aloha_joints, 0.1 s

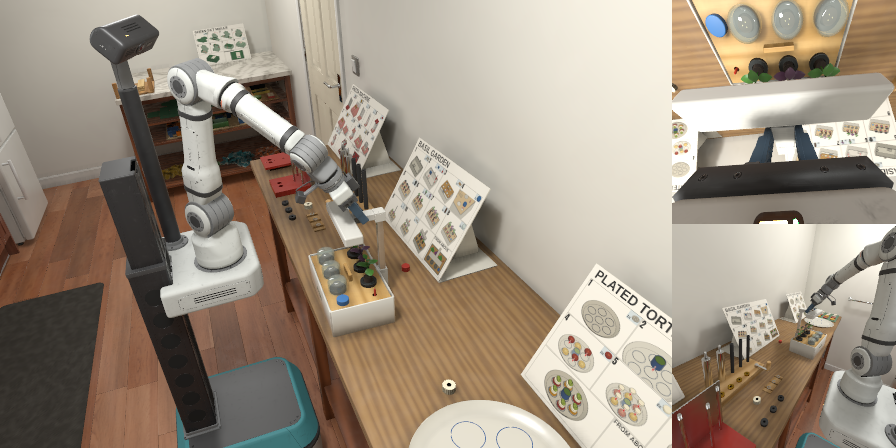R joints 50 3 115 32 44 -67, 431 -319 260, 50 -3 -86, 6 100 -1, 28. Torso joints 511. Base. Camera 87 -1404 920, 21 83 -51, 95 -30 -10
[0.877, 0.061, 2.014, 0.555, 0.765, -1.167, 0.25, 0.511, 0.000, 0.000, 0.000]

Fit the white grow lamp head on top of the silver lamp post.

[0.877, 0.061, 2.013, 0.553, 0.766, -1.165, 0.37, 0.511, 0.000, 0.000, 0.000]
